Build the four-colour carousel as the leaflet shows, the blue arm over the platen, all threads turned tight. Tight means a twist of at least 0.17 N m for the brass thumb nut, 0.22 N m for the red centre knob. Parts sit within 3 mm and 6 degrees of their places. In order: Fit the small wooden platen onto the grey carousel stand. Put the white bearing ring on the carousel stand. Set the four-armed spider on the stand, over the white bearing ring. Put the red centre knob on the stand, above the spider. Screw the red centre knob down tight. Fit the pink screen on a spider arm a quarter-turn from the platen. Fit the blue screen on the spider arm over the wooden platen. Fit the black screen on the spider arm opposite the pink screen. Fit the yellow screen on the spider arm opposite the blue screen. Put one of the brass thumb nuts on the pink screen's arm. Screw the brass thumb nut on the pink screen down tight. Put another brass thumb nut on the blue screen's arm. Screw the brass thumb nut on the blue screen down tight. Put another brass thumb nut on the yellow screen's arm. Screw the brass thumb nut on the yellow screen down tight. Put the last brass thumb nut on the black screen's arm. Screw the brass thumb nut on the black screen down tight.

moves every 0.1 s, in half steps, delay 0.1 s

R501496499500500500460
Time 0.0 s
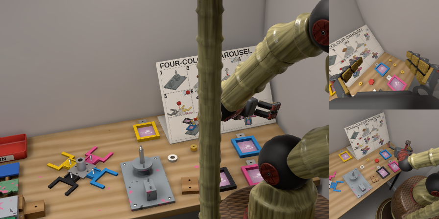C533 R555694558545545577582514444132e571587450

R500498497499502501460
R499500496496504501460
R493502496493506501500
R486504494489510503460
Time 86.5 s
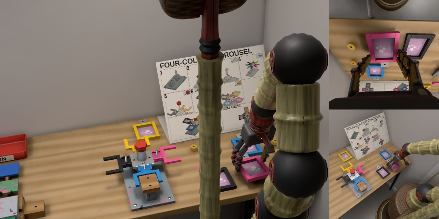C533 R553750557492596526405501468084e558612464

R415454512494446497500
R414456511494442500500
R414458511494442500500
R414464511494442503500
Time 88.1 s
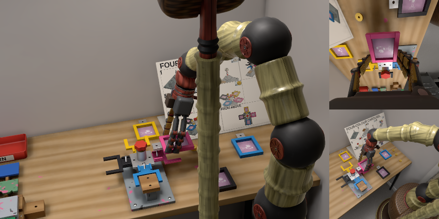C533 R489734566472596494520499402084e547613488

hold
hold
R501498499
R501502499
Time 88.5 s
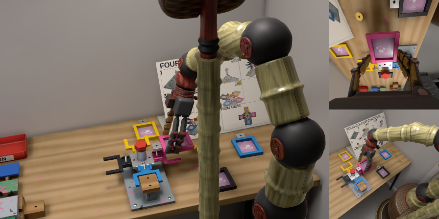C533 R489734566471596494521500402084e547613488

R503506500
R503508500
R501508499
R503508497
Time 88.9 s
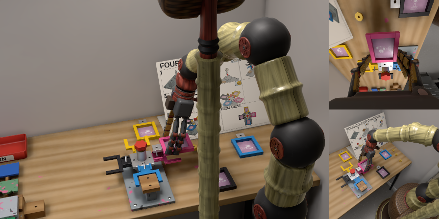C533 R489736566471596494521500402084e546613489

R503508497
R503512497
R503512497
R500512497
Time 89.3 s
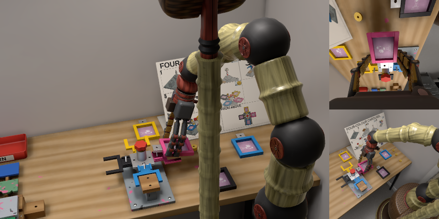C533 R489738566470595494521500402085e546614490

R500514497
R500514497
R501514499
R501496499
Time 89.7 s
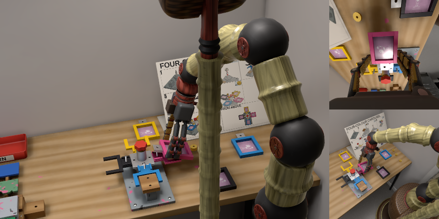C533 R489739566471595493521499402085e546614492

hold
hold
hold
hold
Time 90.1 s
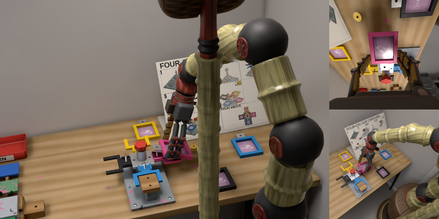C533 R489739566471596494521500402084e546614491

hold
R501494496
R503492497
R503490497
hold
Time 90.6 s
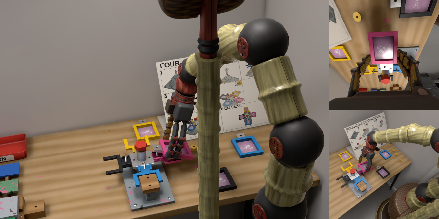C533 R489739566471596494521500402084e546614491

R501494499
hold
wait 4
R504496499
hold
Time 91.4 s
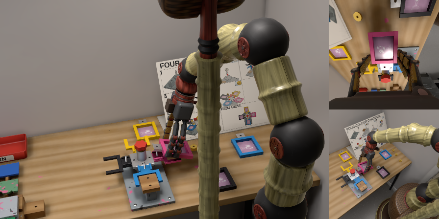C533 R489738566471596494521500402084e546614490

R503496497
hold
hold
R501494499500500497500
R501492499501500493500
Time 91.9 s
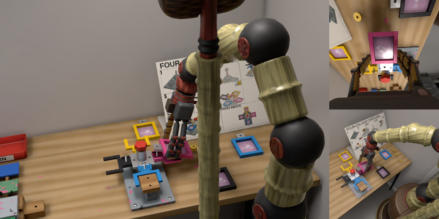C533 R489738566471596494521500402084e546614490

R500490497504498487500
R500488497506498480500
R499488496505500477500
R497488497505500477500
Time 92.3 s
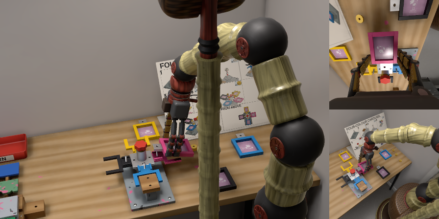C533 R489737566481598496522500402084e545613490

R499486499505500477500
R500486497506500480500
R500490497504500484500
R501492499503498491500
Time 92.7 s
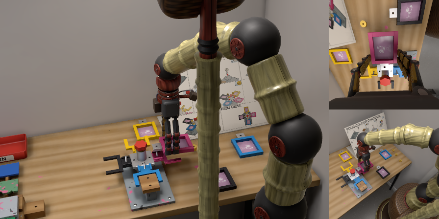C533 R488735565497600500522501402084e541613490

R503494497501498496500
hold
hold
R501498499
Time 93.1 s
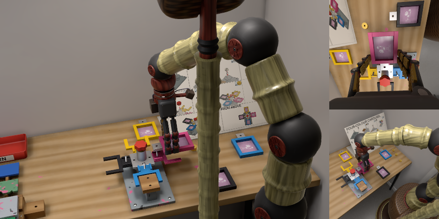C533 R488734565502600501522501403084e540613490

hold
hold
R503498497
R503502497501502501500
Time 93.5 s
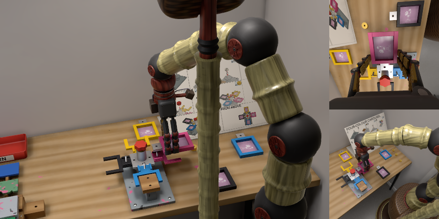C533 R488734565502600501523501403084e540613490

R504506499
R503508500
R501508499
R501508499
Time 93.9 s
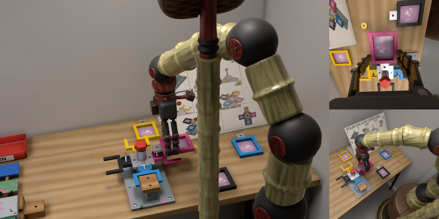C533 R488736565502600502522501402084e540613490

R503508497
R503508497
R501508499
R501508499
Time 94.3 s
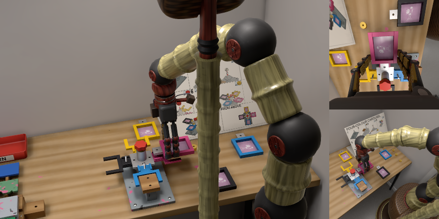C533 R488738565502600502522502402084e539614491

R501506499
R503506497
R503506497
R501508499
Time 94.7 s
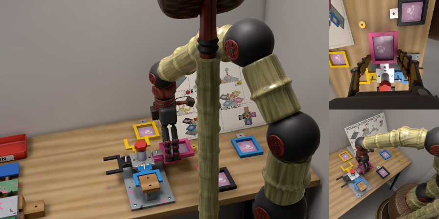C533 R488741565502600502522501402084e538614492

R501504499
R503504500
hold
hold
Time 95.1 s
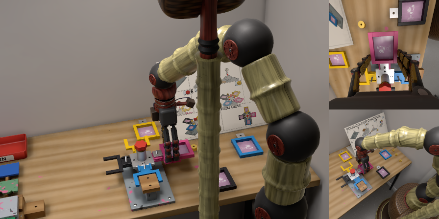C533 R488742565502600501522501402084e538615493

R501502499501500501510
R501500499
R501498499
hold
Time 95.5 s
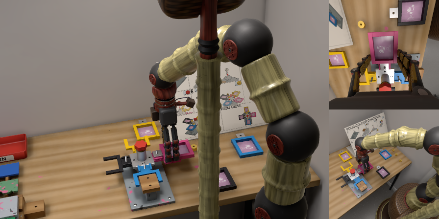C533 R488742565502600500522500402084e538615493

hold
hold
hold
hold
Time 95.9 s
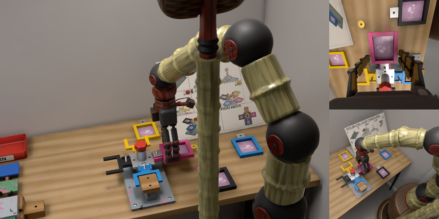C533 R488742565501600501522501402094e538615493

R504486499
R508472500503504500500
R520456506506514503500
R535448512510522507508
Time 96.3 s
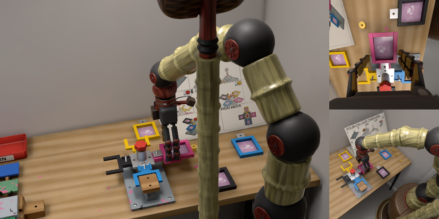C533 R489739566501600502521502402094e539614491

R554454522520534514500
R568468528527544521500
R577482531528548525500
R581494535528552525500
